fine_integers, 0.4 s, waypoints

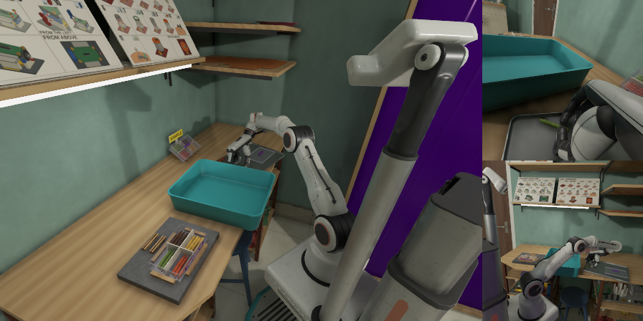R 653 -37 5, -36 12 -92, 21 98 4, 0, tips 24 54 154, 26 78 157, 9 61 94, -14 58 84, -30 58 76. Base. Camera -177 585 652, 69 -52 -49, -58 -81 4
65317,-3657,532,-2799,-27413,-1146,0,2428,5378,15439,2650,7834,15679,931,6109,9427,-1380,5794,8437,-3027,5799,7613,0,0,0

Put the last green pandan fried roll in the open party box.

65302,-3392,2087,-2739,-27411,-1133,0,2510,5969,15135,2748,7222,15369,931,6209,9051,-1478,5901,8072,-3021,5896,7317,4,-13,1
